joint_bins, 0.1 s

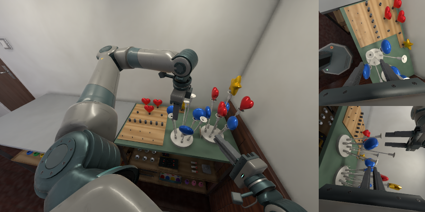R joints 10 2 -24 138 -141 66 -106, 499 86 240, 52 84 -12, 6 10 99, 9. L joints 111 58 -92 134 99 -97 9, 460 293 292, 15 10 -98, 90 39 18, 62. Torso joints 703. Base. Head 46 38. Camera 114 64 651, 54 57 -62, 72 -69 0

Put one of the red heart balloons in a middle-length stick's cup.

128 128 128 128 128 128 128 19 126 138 128 121 125 127 115 124 128 128 128 128 128 128
